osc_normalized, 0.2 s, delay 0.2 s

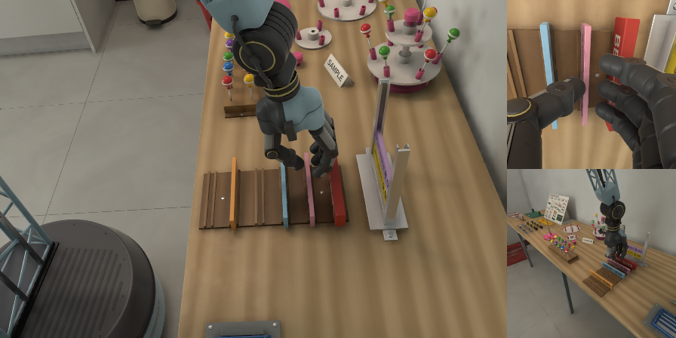R 794 28 90, 20 2 -98, 97 9 20, 12, tips 0 -19 176, 30 16 178, 0 17 178, -30 17 178. Camera 822 -573 762, -14 64 -75, 99 10 -10

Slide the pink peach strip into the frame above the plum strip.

[0.005, -0.007, -0.051, 0.000, 0.000, 0.000, 0.85, 0.000, 0.000, 0.000, 0.000, 0.000, 0.000, 0.000, 0.000, 0.000, 0.000, 0.000, 0.000]
